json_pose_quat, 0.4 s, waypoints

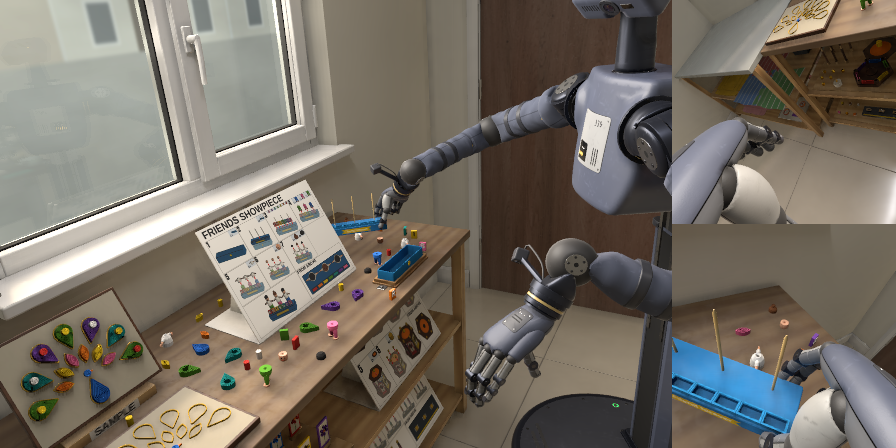R 584 -410 831, 40 8 -91, 12 -99 -4, 53, tips 15 14 124, 24 81 125, 6 81 125, -10 43 56, -22 41 51. L 401 420 864, 0 0 -100, -94 -35 0, 96, tips 15 12 123, 21 -106 124, 4 -106 125, -13 -107 122, -28 -104 102. Base. Camera 576 1147 1443, 9 -93 -36, -99 -5 -10
{"right": {"position": [0.584, -0.410, 0.831], "rotation": [0.032, -0.976, -0.053, -0.207], "gripper": 0.053, "thumb": [0.015, 0.014, 0.124], "index": [0.024, 0.081, 0.125], "middle": [0.006, 0.081, 0.125], "ring": [-0.010, 0.043, 0.056], "little": [-0.022, 0.041, 0.051]}, "left": {"position": [0.401, 0.420, 0.864], "rotation": [0.001, 0.820, -0.572, 0.002], "gripper": 0.096, "thumb": [0.015, 0.012, 0.123], "index": [0.021, -0.106, 0.124], "middle": [0.004, -0.106, 0.125], "ring": [-0.013, -0.107, 0.122], "little": [-0.028, -0.104, 0.102]}, "base": [0.000, 0.000, 0.000]}

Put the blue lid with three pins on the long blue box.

{"right": {"position": [0.514, -0.355, 0.843], "rotation": [0.083, -0.926, -0.314, -0.190], "gripper": 0.038, "thumb": [0.017, 0.043, 0.118], "index": [0.023, 0.067, 0.124], "middle": [0.006, 0.067, 0.122], "ring": [-0.011, 0.043, 0.055]}, "left": {"position": [0.401, 0.421, 0.864]}, "base": [0.000, 0.000, 0.001]}
